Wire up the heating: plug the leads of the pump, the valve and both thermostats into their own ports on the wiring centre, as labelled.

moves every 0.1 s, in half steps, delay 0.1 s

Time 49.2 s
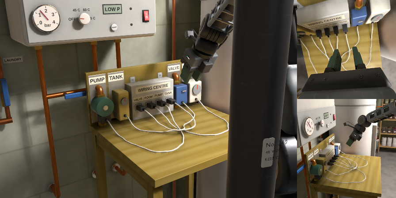C518 R533559489472584547586499552033e560491387

hold
hold
hold
hold
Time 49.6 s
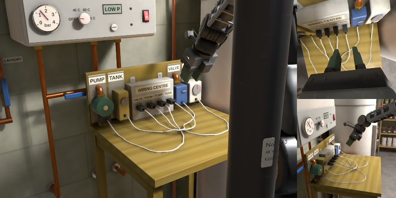C518 R533559489472584547586499552033e560491387

hold
hold
hold
hold
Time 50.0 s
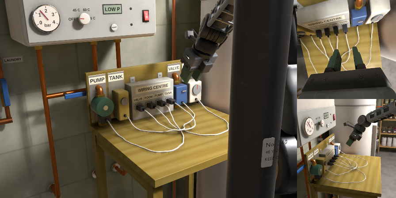C518 R533559489472584547586499552033e560491387

done
